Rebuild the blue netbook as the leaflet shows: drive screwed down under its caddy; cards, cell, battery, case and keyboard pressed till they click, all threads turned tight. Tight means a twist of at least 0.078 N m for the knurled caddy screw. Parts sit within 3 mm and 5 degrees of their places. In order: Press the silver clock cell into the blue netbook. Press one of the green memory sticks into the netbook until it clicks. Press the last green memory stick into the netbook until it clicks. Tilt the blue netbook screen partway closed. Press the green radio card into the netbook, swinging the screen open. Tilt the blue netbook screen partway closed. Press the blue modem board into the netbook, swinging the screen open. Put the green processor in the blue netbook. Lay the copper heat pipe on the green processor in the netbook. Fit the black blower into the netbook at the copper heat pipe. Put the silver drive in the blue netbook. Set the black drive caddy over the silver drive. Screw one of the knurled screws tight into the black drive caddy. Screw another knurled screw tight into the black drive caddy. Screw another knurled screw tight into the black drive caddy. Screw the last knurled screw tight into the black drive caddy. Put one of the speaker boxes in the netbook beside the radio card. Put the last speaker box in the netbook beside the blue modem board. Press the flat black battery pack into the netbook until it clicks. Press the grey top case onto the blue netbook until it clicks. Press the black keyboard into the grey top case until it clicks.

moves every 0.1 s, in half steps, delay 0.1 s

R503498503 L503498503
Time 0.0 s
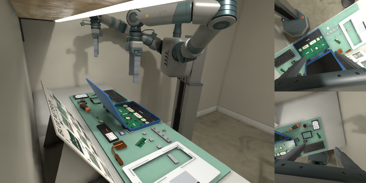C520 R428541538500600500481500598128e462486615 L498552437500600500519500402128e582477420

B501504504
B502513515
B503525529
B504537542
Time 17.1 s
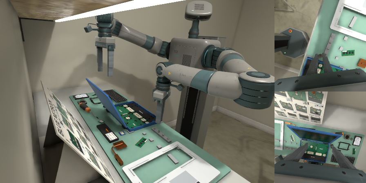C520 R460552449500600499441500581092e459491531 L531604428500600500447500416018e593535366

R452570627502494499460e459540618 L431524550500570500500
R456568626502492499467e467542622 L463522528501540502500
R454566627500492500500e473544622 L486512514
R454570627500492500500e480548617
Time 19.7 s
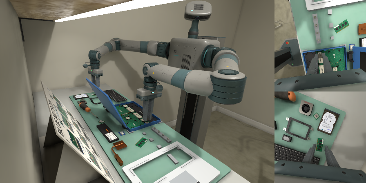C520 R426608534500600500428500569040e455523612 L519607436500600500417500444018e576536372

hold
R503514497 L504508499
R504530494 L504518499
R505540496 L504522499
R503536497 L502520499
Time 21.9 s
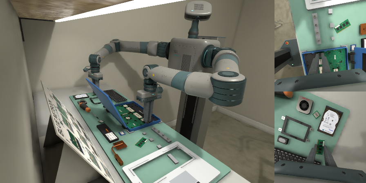C520 R426614533500600500428500569029e455526611 L520610435500600500417500444000e576538372

L503504501
L503512501
L503518501
L500520500
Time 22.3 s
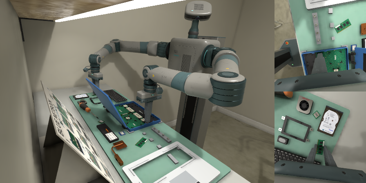C520 R426614533500600500428500569029e455526611 L520611435500600500417500444000e576538372

L502520499
hold
hold
hold
R504480499 L502498499
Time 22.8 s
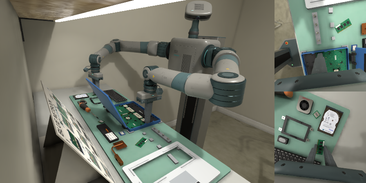C520 R426614533500600500428500569029e455526610 L520611435500600500417500444000e576539372

R509456495500504500500 L501478497500502500500
R527430475500520500500 L499458492500506500500
R555422453500540500500 L499446479500518500500
R585434427500558500500e482472455 L495452449500542500500
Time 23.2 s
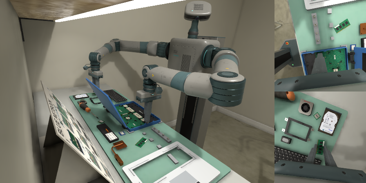C520 R427609532500600500430500572029e455524611 L519609435500600500417500445000e576537372

R601458413499570498500e476474432 L487464415500570500540
R604480410501574497500e473486425 L481478392501588502500
R603492413501574497500e474494420 L480490384500594500500
R601496413499574498500e476500413 L479500382498596501500
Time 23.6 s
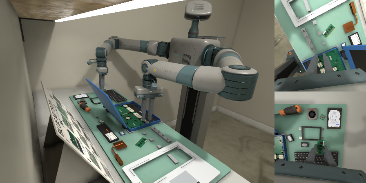C520 R442601519499600500462500592029e452520602 L517602423500600500403500476037e582532369

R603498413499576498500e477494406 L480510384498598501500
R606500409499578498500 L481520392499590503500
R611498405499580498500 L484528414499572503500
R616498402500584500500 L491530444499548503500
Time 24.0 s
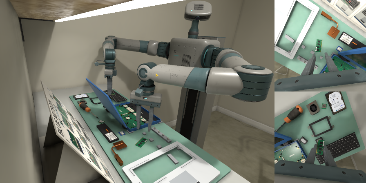C520 R460600503500600500506500600029e448519586 L513603403501600500405500532040e590531366

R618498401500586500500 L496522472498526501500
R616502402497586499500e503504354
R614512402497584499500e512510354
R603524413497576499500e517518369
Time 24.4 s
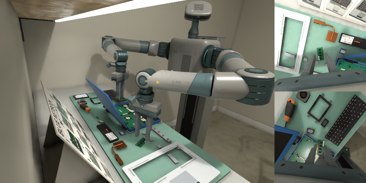C520 R480600486500600501554499584015e446519562 L512607395500600500415500552040e592533366

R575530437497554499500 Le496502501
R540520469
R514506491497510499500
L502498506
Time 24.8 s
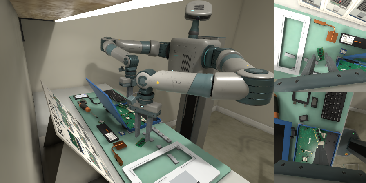C520 R494604473500600500580500560000e449521544 L512607395500600500415500552040e591532366

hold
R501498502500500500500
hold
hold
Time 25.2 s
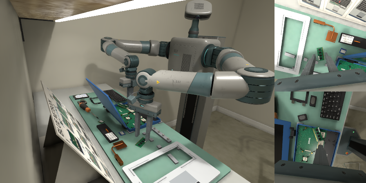C520 R494605473500600500580500559000e449521544 L512607395500600500415500552040e592532366

R480488516500492500540
R460482531500486500540
R443484544498480501540
R442494546500480500517
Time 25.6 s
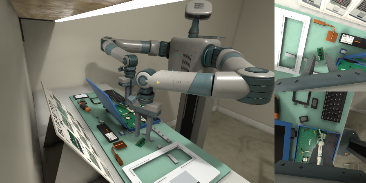C520 R491604475500600500578500562031e448520547 L512607395500600500415500552040e592532366

R458500532500484500500
hold
hold
hold
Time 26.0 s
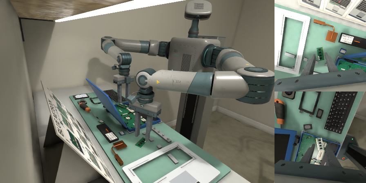C520 R483603481500600500572500570048e447520556 L512607396500600500415500552040e592532366

hold
R501498504
hold
R501502504500492500492
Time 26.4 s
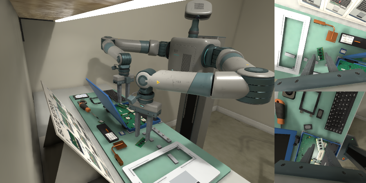C520 R483603481500600500572500570048e447520556 L512607395500600500415500552040e592532366

R499508503500478500500
R499516503500464500500
R497520503499454503500
R498526505499458503500e500514500
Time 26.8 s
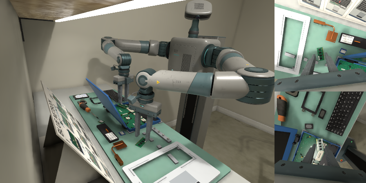C520 R483604481500600500564500577040e447521556 L512607395500600500415500552040e592532366

R499532504498472501500e499514498
R499530503500486500500e501516496
R501518502
hold
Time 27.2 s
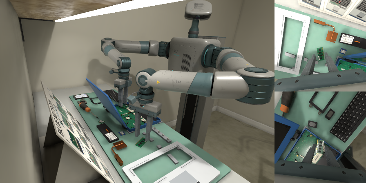C520 R482609481500600500548500588040e447523556 L512607395500600500415500552040e592532366

hold
R501498502500500500460
hold
hold
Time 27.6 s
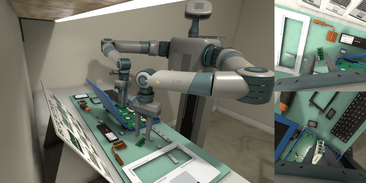C520 R483611482500600500547500588031e447524556 L512607395500600500415500552040e592532366

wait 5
R501498504
hold
hold
hold
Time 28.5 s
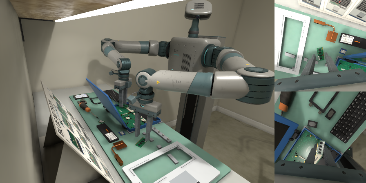C520 R483611482500600500547500588028e447524556 L512607395500600500415500552040e592532366

R501482502
R503466501500502500500
R513454493500514500500
R527454482500530500500
R549468465500554500500
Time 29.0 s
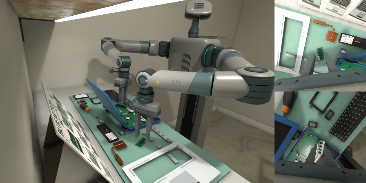C520 R483607482500600500549500587028e447521556 L512607395500600500415500552040e592532366

R563486456500570500500
R560508460500564500500e513506430
R544520469500548500500e509512448
R524518485
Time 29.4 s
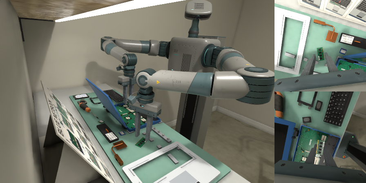C520 R492603475500600500576500565028e448520546 L512608395500600500415500552040e592532366

R511508494497512499500
hold
hold
R501498502
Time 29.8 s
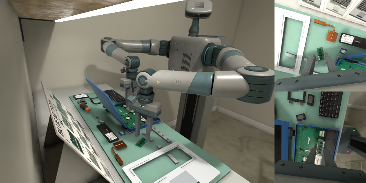C520 R495606473500600500583500556028e449521542 L512608395500600500415500552040e591531366

L501500502
R503500501495500498500 L499512504
R501504502489500493500 L500528506
R501514502486500490500 L500536506
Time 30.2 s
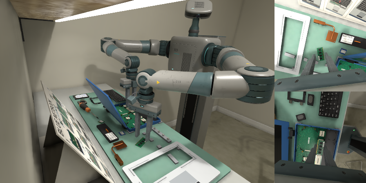C520 R495606473500600499583500556028e449522543 L512608395500600500415500552040e591532366

R501524502487500492500 L500534506
R501530502492500494500 L501522504
R501532502 L501510502
R501528502
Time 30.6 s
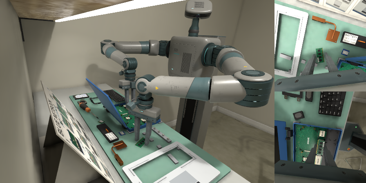C520 R495609473505600492583500556028e448526549 L512614396500600500415500552040e591535366

R503524501
hold
R501518504 L500500500500500500460
hold
